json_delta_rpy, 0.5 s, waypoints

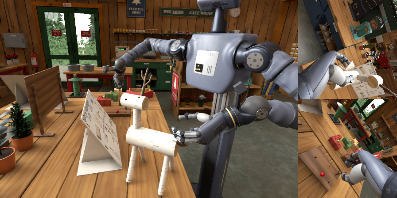R 313 -582 211, -14 -2 -99, -17 -99 4, 32, tips 15 24 124, 21 70 125, 4 71 125, -13 71 122, -28 73 110. L 464 197 305, 30 -94 -16, -77 -34 54, 38, tips 15 -21 124, 24 -74 125, 6 -74 125, -10 -40 66, -22 -40 60. Base. Camera 832 552 562, -54 -77 -33, -82 56 2

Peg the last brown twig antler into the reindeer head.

{"right": {"position": {"x": -50.1, "y": -16.9, "z": -76.0}, "rotation": {"roll": -2.8, "pitch": -0.3, "yaw": -12.4}, "thumb": {"thumb_x": 0.1, "thumb_y": -0.3, "thumb_z": 0.1}, "index": {"index_x": 0.0, "index_y": 0.5, "index_z": 0.0}, "middle": {"middle_x": 0.0, "middle_y": -0.1, "middle_z": 0.0}, "ring": {"ring_x": 0.0, "ring_y": -0.1, "ring_z": 0.0}, "little": {"little_x": 0.0, "little_y": -0.2, "little_z": 0.0}}, "left": {"thumb": {"thumb_x": 0.1, "thumb_y": 0.2, "thumb_z": 0.0}, "index": {"index_x": 0.0, "index_y": -0.1, "index_z": 0.0}, "middle": {"middle_x": 0.0, "middle_y": -0.1, "middle_z": 0.0}, "ring": {"ring_x": 0.0, "ring_y": 0.0, "ring_z": 0.1}, "little": {"little_x": 0.8, "little_y": 0.1, "little_z": -0.8}}, "base": {"forward": 0.1, "left": 0.0, "turn_left": 0.0}}
